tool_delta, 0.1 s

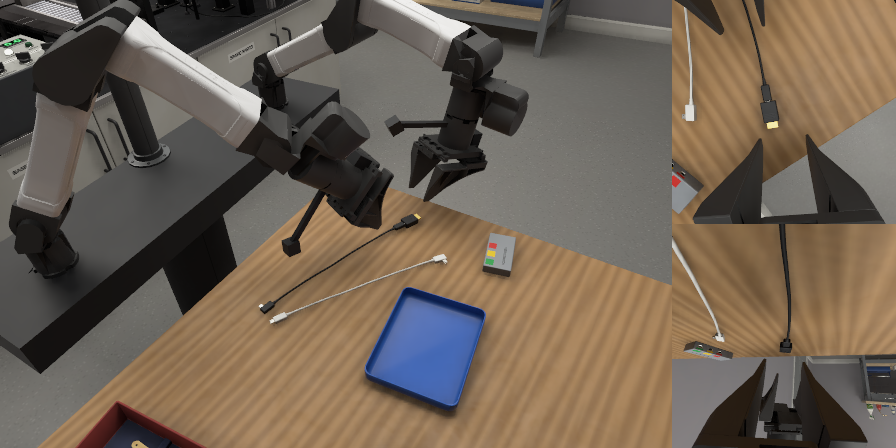R 23 553 643, 64 68 37, -51 0 86, 37. L 120 556 723, -22 97 -12, -44 1 90, 45. Camera 1413, -4 66 75, 100 6 0

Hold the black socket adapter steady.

R501500505499499498500 L502499504499502498500
